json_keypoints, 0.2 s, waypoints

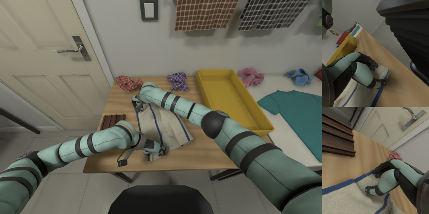R 570 129 12, 0 0 -100, 69 73 0, 38, tips 12 14 104, 18 65 105, 3 64 105. L 310 30 12, 0 0 -100, -4 100 0, 39, tips 12 -13 105, 18 -64 105, 3 -64 105. Base. Head 0 43. Camera 149 1 544, 62 0 -78, 0 -100 0
{"right": {"points": [569.8, 128.9, 132.2, 550.2, 107.7, 12.1, 590.1, 150.1, 12.3], "thumb": [12.4, 13.6, 104.3], "index": [18.2, 65.1, 105.1], "middle": [3.4, 63.7, 104.9]}, "left": {"points": [309.7, 30.3, 132.3, 308.6, 59.1, 12.2, 310.8, 0.6, 12.4], "thumb": [12.3, -13.2, 104.6], "index": [17.6, -64.5, 105.4], "middle": [3.4, -64.3, 105.0]}, "base": [0.0, 0.0, 0.000], "head": [-0.001, 0.750]}

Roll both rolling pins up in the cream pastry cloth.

{"right": {"points": [570.1, 128.1, 130.4, 552.8, 109.2, 10.5, 587.7, 146.2, 10.4], "thumb": [13.4, 22.6, 103.3], "index": [17.2, 61.1, 105.0], "middle": [3.3, 61.7, 104.9]}, "left": {"points": [309.8, 29.7, 128.9, 308.8, 52.2, 8.9, 310.5, 7.2, 8.9], "thumb": [13.3, -25.3, 102.6], "index": [17.6, -57.5, 104.4], "middle": [3.4, -61.3, 104.0]}, "base": [0.1, 0.1, 0.000]}
